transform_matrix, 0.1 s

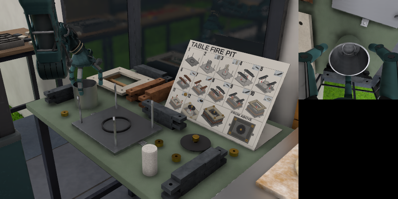R 347 269 89, 0 0 -100, -96 26 0, 117, tips 0 -68 153, 58 33 152, -58 33 152. Base. Camera -269 -803 603, 61 66 -44, 73 -68 -2
matrix: -0.263 -0.965 0.000 0.347 -0.965 0.263 0.004 0.269 -0.004 0.001 -1.000 0.089; gripper: 0.117; thumb: 0.000 -0.068 0.153; index: 0.058 0.033 0.152; middle: -0.058 0.033 0.152
base: 0.000 0.000 0.000

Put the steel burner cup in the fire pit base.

matrix: -0.263 -0.965 0.003 0.346 -0.965 0.263 0.006 0.269 -0.007 -0.001 -1.000 0.081; gripper: 0.095; thumb: 0.000 -0.057 0.152; index: 0.047 0.027 0.152; middle: -0.047 0.027 0.152
